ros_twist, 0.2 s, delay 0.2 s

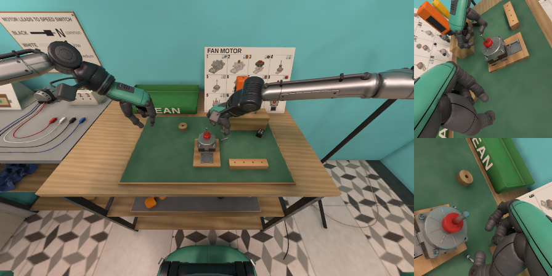R 530 -43 84, 3 -5 -100, 80 60 0, 19, tips 17 24 106, 17 73 108, 6 43 74, -10 40 66, -21 39 59. L 486 200 154, 0 0 -100, -26 97 0, 7, tips 15 -31 125, 16 -62 126, 7 -44 74, -10 -40 66, -22 -39 60. Base. Head 0 39. Camera 149 0 453, 67 0 -74, 0 -100 0

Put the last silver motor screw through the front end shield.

right_twist: {linear: {x: 0.013, y: -0.026, z: -0.039}, angular: {x: 0.04, y: 0.00, z: -0.19}}
right_gripper: {position: 0.009}
right_thumb: {thumb_x: 0.000, thumb_y: 0.000, thumb_z: 0.000}
right_index: {index_x: -0.002, index_y: 0.006, index_z: 0.001}
right_middle: {middle_x: 0.000, middle_y: 0.000, middle_z: 0.000}
right_ring: {ring_x: 0.000, ring_y: 0.000, ring_z: 0.000}
right_little: {little_x: 0.000, little_y: 0.000, little_z: 0.000}
left_twist: {linear: {x: 0.000, y: 0.000, z: 0.000}, angular: {x: 0.00, y: 0.00, z: 0.00}}
left_gripper: {position: 0.007}
left_thumb: {thumb_x: 0.000, thumb_y: 0.000, thumb_z: 0.000}
left_index: {index_x: 0.000, index_y: 0.000, index_z: 0.000}
left_middle: {middle_x: 0.000, middle_y: 0.000, middle_z: 0.000}
left_ring: {ring_x: 0.000, ring_y: 0.000, ring_z: 0.000}
left_little: {little_x: 0.000, little_y: 0.000, little_z: 0.000}
cmd_vel: {linear: {x: 0.000, y: 0.000}, angular: {z: 0.00}}
head: {pan: 0.00, tilt: 0.00}
